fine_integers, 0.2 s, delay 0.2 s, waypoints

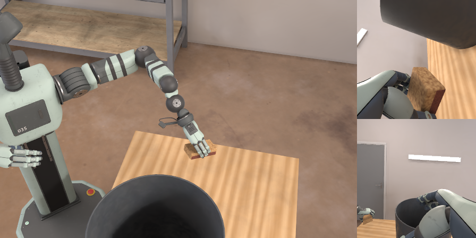R 487 -60 643, -15 79 -59, 86 40 32, 81, tips 13 -10 103, 18 89 104, 3 90 105, -11 90 102. L 517 508 315, 18 29 -94, -98 12 -15, 56, tips 13 -6 105, 18 -75 106, 4 -75 105, -10 -75 102. Camera 1346 -90 1552, -59 36 -72, 53 85 -1
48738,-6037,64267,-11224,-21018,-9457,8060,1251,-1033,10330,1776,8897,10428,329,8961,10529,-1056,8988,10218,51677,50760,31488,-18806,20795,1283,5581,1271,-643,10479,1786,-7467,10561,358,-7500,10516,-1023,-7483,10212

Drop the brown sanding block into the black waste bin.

48734,-6015,64274,-11217,-21019,-9476,8060,1251,-1032,10330,1776,8896,10428,329,8961,10529,-1056,8988,10219,53333,48054,35570,-18309,21227,718,4135,1171,-2743,10179,1786,-6767,10561,358,-6600,10416,-1023,-7183,10212
